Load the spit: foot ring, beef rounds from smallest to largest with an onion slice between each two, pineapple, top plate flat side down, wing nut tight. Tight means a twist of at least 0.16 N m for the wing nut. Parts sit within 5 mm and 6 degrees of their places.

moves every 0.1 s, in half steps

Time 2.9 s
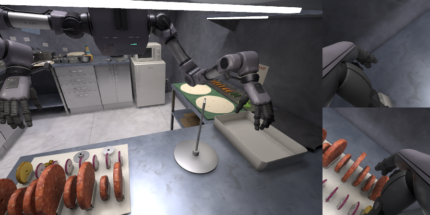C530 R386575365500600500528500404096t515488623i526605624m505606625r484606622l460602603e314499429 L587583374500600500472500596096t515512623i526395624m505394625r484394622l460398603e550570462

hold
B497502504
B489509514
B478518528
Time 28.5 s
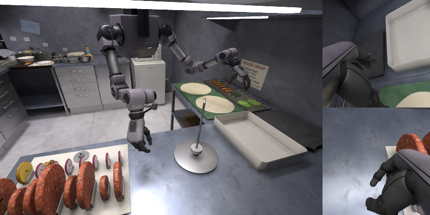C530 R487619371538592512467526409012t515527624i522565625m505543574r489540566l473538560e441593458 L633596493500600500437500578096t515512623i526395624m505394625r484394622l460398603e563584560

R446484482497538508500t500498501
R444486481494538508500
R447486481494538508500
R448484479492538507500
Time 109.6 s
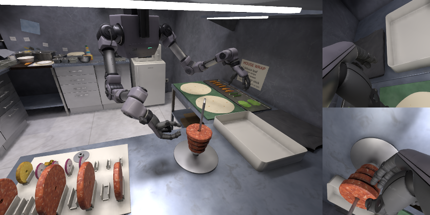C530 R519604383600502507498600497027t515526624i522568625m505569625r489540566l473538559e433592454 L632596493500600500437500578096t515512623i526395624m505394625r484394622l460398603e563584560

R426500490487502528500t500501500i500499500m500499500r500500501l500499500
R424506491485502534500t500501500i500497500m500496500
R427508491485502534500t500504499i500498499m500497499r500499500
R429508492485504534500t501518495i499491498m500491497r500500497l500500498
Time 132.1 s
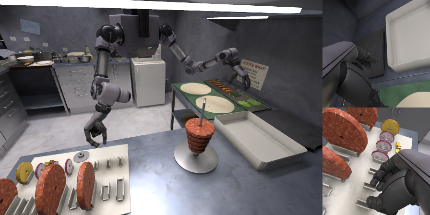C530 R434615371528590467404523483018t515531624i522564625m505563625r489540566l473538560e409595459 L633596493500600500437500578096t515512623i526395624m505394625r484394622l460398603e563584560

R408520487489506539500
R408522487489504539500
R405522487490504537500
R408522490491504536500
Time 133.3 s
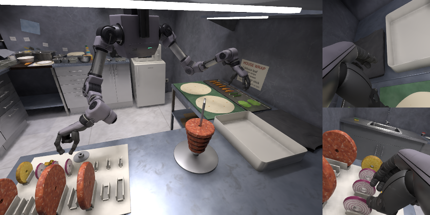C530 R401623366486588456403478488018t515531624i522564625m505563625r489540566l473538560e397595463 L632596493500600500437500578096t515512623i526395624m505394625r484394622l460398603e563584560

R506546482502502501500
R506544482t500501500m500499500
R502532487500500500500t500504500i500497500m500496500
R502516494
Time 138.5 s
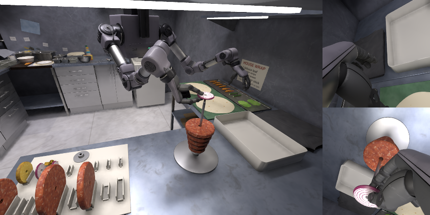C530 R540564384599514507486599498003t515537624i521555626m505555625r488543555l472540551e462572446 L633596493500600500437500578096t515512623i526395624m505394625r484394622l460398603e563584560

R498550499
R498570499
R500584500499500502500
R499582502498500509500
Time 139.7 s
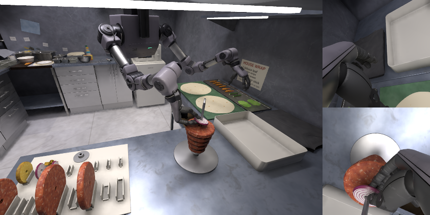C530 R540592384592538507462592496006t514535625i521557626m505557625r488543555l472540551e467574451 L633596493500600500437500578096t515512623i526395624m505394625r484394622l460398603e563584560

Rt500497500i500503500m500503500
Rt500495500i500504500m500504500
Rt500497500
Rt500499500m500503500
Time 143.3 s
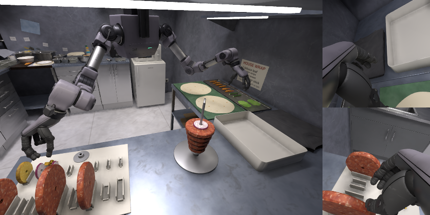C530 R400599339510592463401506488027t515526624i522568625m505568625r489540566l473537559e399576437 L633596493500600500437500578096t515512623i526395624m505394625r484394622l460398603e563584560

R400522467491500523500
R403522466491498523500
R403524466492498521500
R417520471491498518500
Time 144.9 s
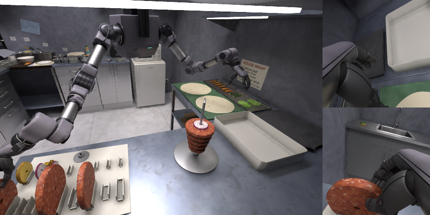C530 R370615324489589455403481487023t515528624i522566625m505566625r489540566l473537559e404570431 L633596493500600500437500578096t515512623i526395624m505394625r484394622l460398603e563584560

Rt500505500i500495500m500496500
Rt500504500i500497500m500496500
Rt500501500i500499500m500501500
Rt502517494i499491497m500493497r500500499l500500499
Rt504533485i499483493m500485493r500500497l500500497
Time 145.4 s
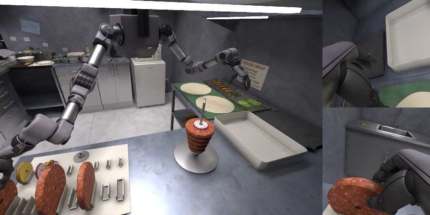C530 R370616324489588455403481487017t515531624i522563626m505564625r489540566l473537559e405570430 L632596493500600500437500578096t515512623i526395624m505394625r484394622l460398603e563584560

R500500500t506543476i498476490m500479489
R500494500t506541477i498476489m500479489r500500497
R500484500t506541477i498475489m500478489r500500497l500500498
R497466500l500500498
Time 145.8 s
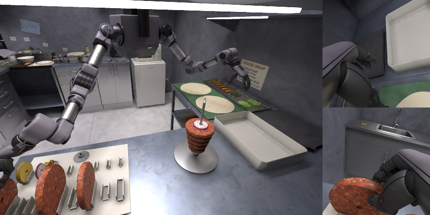C530 R370615324489589455403481487014t514534624i522562625m505563625r489540562l473537556e404570431 L633596493500600500437500578096t515512623i526395624m505394625r484394622l460398603e563584560

R496436505r500500497l500500498
R496408509t507539479i498477490m500480490l500501498
R494390515t507537481i498479491m500481491r500501497l500501498
R494384518t507535483i498480492m500482492r500501497l500501498
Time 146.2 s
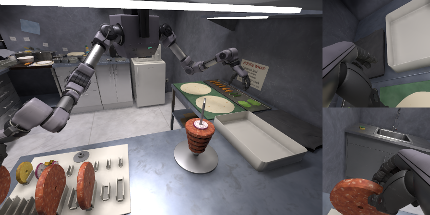C530 R369598326488588455403481487014t513533624i522562625m505562625r488541559l473538553e395569433 L633596493500600500437500578096t515512623i526395624m505394625r484394622l460398603e563584560

R496382519t507533484i498481492m500483492l500501498
R500388517501498498500t506532485i499482493m500484493r500501498
R513400517500498493500t506531486i499483493m500485493l500501499
R533418517501498488500t505530487i499483494r500502499l500501499
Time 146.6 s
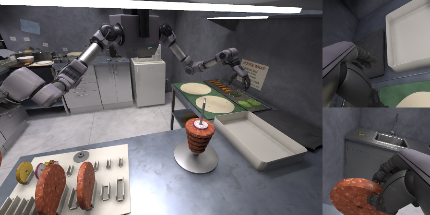C530 R370576330490589455403482486014t514533624i522562625m505562625r488542556l472539551e385563433 L632596493500600500437500578096t515512623i526395624m505394625r484394622l460398603e563584560

R563446516503496480500m500486494
R587468517504496471500
R601480517505496466500
R605484515505494466500
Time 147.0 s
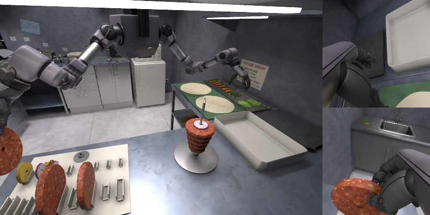C530 R387568334508590457401501483014t514533624i522562625m505562624r488543555l472540551e389562431 L633596493500600500437500578096t515512623i526395624m505394625r484394622l460398603e563584560

R607486517506492465500
R606486518506492465500
R609486521506492465500
R608488522506492465500
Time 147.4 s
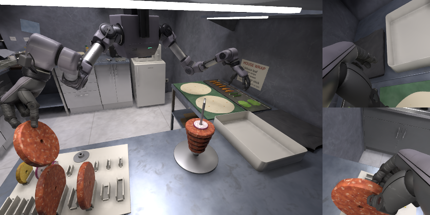C530 R409566338531587461405525479014t514533624i522562625m505562624r488543555l472540551e398563428 L633596493500600500437500578096t515512623i526395624m505394625r484394622l460398603e563584560

R609488523507492463500
R604488524509492464500
R605488525509490464500
R604488527508490466500
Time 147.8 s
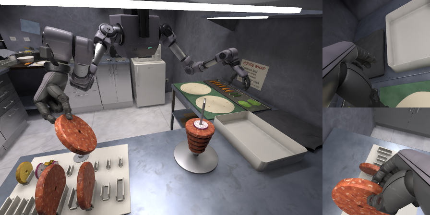C530 R433563344554578468416548475014t514532624i522561625m505562624r488543555l472540551e406565427 L633596493500600500437500578096t515512623i526395624m505394625r484394622l460398603e563584560

R605490530510490466500
R607488534510488466500
R604488534510490466500t505529487i499484494m500488495
R603490536510490466500
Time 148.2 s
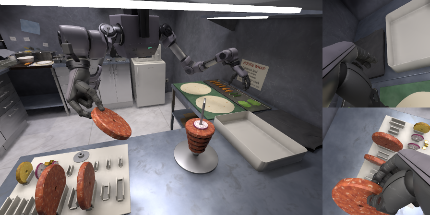C530 R455561351573565478431568474014t514532624i522561625m505562624r488543555l472540551e414566427 L633596493500600500437500578096t515512623i526395624m505394625r484394622l460398603e563584560

R603492539513490465500
R605490540513490465500t505531486m500487494
R604490541513490465500
R604492541515490466500
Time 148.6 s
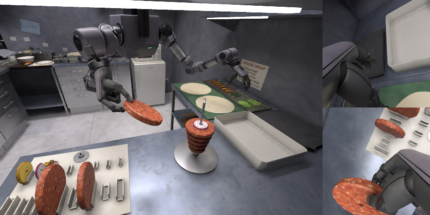C530 R477559360587548488451584477014t515532624i522561625m505561624r488543555l472540551e422569428 L633596493500600500437500578096t515512623i526395624m505394625r484394622l460398603e563584560

R602492543517490467500t506532485i499483493
R603492546517492467500
R600492546515492469500
R602494547517492467500t505535483i499482492m500486494
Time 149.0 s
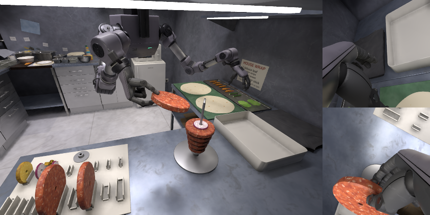C530 R499557370596528498472595485014t516532624i522561625m505561624r488543555l472540551e432572432 L632596493500600500437500578096t515512623i526395624m505394625r484394622l460398603e563584560

R600492546518492469500t505536482i498481492
R599494548517492470500t505537481i498480492m500485494
R596496546516494472500t506539480
R590502539515494476500t506539479m500484493
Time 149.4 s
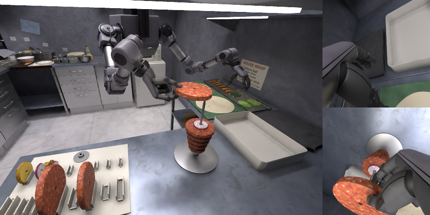C530 R520555380600507505493600496014t515533624i522561625m505561624r488543555l472540551e443575437 L632596493500600500437500578096t515512623i526395624m505394625r484394622l460398603e563584560

R570506527508496486500t506538480
R550508517t506537481m500485494
R522506507
R507500500t505535482i498481492m500486494
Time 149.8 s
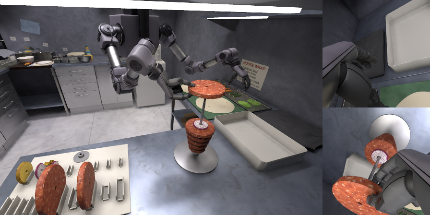C530 R531556384600502507499600499013t515533624i522561625m505561624r488543555l472540551e451576442 L633596493500600500437500578096t515512623i526395624m505394625r484394622l460398603e563584560

R501498498t505535483i498481493
Rt505534484i499482493m500487495
R500500500
R500508500t504533485
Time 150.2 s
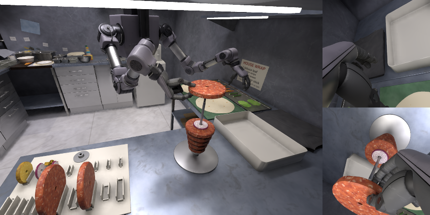C530 R531556384600502507498600499014t515533624i522562625m505561624r488543555l472540551e452576442 L633596493500600500437500578096t515512623i526395624m505394625r484394622l460398603e563584560

R501516498498500499500
R503530500497500500500
R503538500t504532485i499483494m500488495
R501542498497500500500
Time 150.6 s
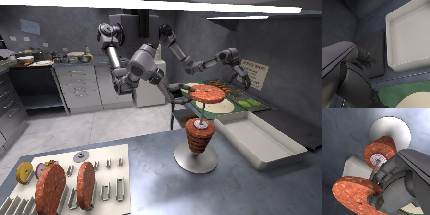C530 R531562384600503507498600498014t515532624i522561625m505561624r488543555l472540551e451578444 L633596493500600500437500578096t515512623i526395624m505394625r484394622l460398603e563584560

R500542500
R500546500
R500550500
R500566500500502500500
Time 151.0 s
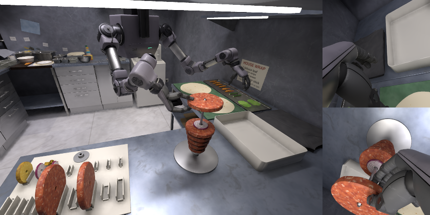C530 R531572384600503507497600497014t515533624i522561625m505561624r488543555l472540551e449582447 L632596493500600500437500578096t515512623i526395624m505394625r484394622l460398603e563584560

R500580500500502503500
R500578500499500512500
R503564500499500519500t503525490i499487495m500491496
R503538500500500517500t501509498i500496499m500497499
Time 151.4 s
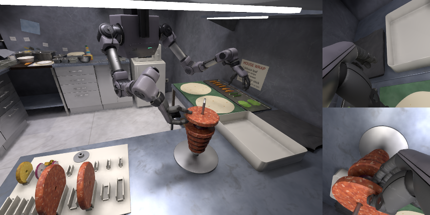C530 R531588384599511507490599496014t515532624i522562625m505562624r488543555l472540551e450585451 L632597493500600500437500578096t515512623i526395624m505394625r484394622l460398603e563584560

R503518500500500510500t500499500i500501500m500500501
Rm500501500
Ri500501500
R502500501500500500500t500500499i500501500m500500499
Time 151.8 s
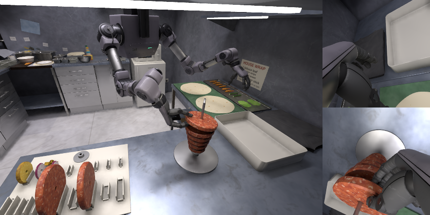C530 R532591384599515507485599496018t514530624i522563625m505564625r488543555l472540551e451584451 L632596493500600500437500578096t515512623i526395624m505394625r484394622l460398603e563584560

Rt500498500i500503500m500502500
Rt501494500i500505500m500505500r500499503l500499502
R497500500t501495500m500507500r500499505l501498505
R493504500t500497500i500502500m500507501r500499505l501498507
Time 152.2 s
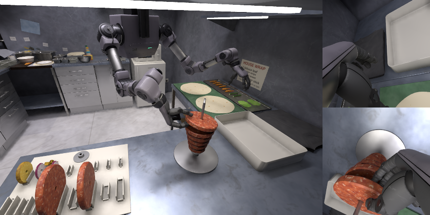C530 R532590384599515507485599496026t515526624i522568625m505567624r488542558l473539553e451584451 L633596493500600500437500578096t515512623i526395624m505394625r484394622l460398603e563584560

R486508499i500499500m500506501r500499505l500499505
R471514499t500501500i500499500m500506501r500499505l500500504
R460514498m500505501r500499504
R445498494m500499500r500499503
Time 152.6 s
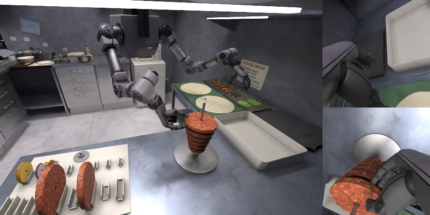C530 R526592383599515507485599496030t515526624i522569626m505573625r489541564l473538559e446586451 L633597493500600500437500578096t515512623i526395624m505394625r484394622l460398603e563584560

R429486492498500503500t500501500i500499500m500499500r500499502
R410492491494502515500t500502500m500495500
R399506488488504526500t500503500m500495500
R393518486485506534500m500495500
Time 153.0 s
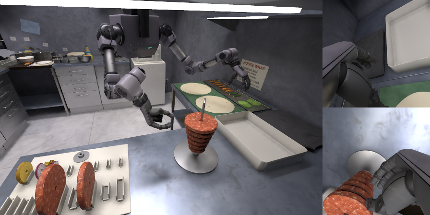C530 R509592381597525504475597492025t515528624i522568626m505569625r489540566l473538559e433589449 L633596493500600500437500578096t515512623i526395624m505394625r484394622l460398603e563584560

R395522485484506535500t500502500m500495500
R395522485483506537500t501510497i499493498m500496498r500500499l500500499
R396522486484508538500t500499500i500498500m500499500r500499500l500500501
R396524486484508538500t500499500m500499500r500499500l500500501
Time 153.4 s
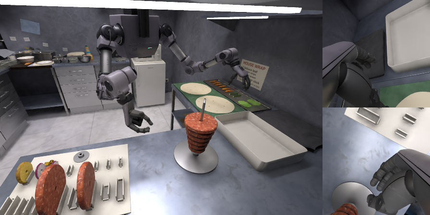C530 R486597378587549495451585483015t516534623i522564625m505564624r489540566l473538559e422590450 L633596493500600500437500578096t515512623i526395624m505394625r484394622l460398603e563584560

R396524486486508537500t501509498i500496499m500494499r500500499l500500499
R396524486487510538500t500498501i500499500m500500501r500501500l500500499
R398524487487510538500t500505499i500496499m500498499r500501500
R401524487487510538500t499494502i500501501m500503501r500500501l500500501
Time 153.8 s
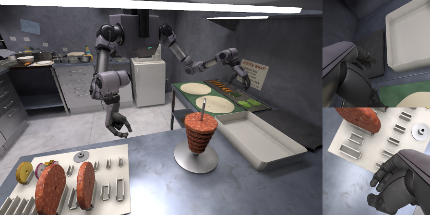C530 R464603375570569484429568480013t516534623i522563625m505562625r489540566l473538559e412591451 L633596493500600500437500578096t515512623i526395624m505394625r484394622l460398603e563584560

R399524485487510538500
R399524485487510538500
R399526488487510538500
R398528487487510538500t500499500
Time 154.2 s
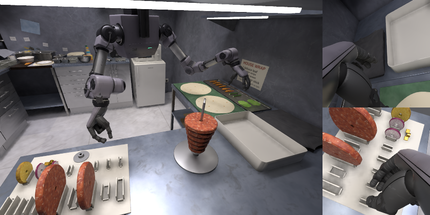C530 R442608372548583473413544480017t515531624i522563625m505563625r489540566l473538560e402591454 L633596493500600500437500578096t515512623i526395624m505394625r484394622l460398603e563584560

R401528487489510539500
R397526484489508539500
R399526485489508539500
R395528485489506539500
